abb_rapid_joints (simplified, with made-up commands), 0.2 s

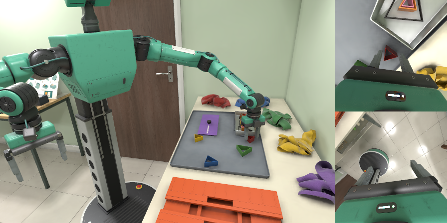R joints 14 86 -18 132 -95 89 -137, 382 -409 280, 0 0 -100, 0 -100 0, 110. L joints 63 54 -90 65 85 -63 -26, 628 507 33, 0 0 -100, 62 78 0, 51. Torso joints 761. Base. Camera 1008 -503 640, -65 65 -39, 73 69 -7
T_ROB_R: MoveAbsJ [13.8,86.3,-17.8,132.3,-95.3,89.5,-136.7], v10, fine, tool0;
T_ROB_R: g_MoveTo 110.0;
T_ROB_L: MoveAbsJ [63.4,53.8,-90.1,65.1,84.6,-63.4,-25.9], v10, fine, tool0;
T_ROB_L: g_MoveTo 51.3;
Set_torso [761.3];
Set_base [0.0,0.0,0.0];

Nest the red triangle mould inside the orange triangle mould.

T_ROB_L: MoveAbsJ [63.2,53.6,-90.1,64.8,84.5,-63.1,-26.1], v20, fine, tool0;
